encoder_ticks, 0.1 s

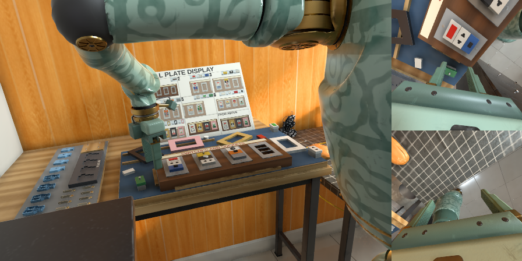R joints 74 47 -81 100 109 -105 85, 465 -242 114, 0 0 -100, 0 -100 0, 110. L joints 80 115 -105 114 104 -73 -31, 194 566 92, 0 -1 -100, -77 -64 0, 48. Torso joints 400. Base. Camera -437 348 408, 93 14 -34, 12 -99 -8
2894,2587,1128,3191,3285,854,3020,110,2956,3357,851,3345,3234,1223,1698,48,400,0,0,2048

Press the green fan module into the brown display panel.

2893,2587,1128,3189,3285,854,3018,110,2969,3360,820,3274,3248,1250,1491,48,400,0,0,2048
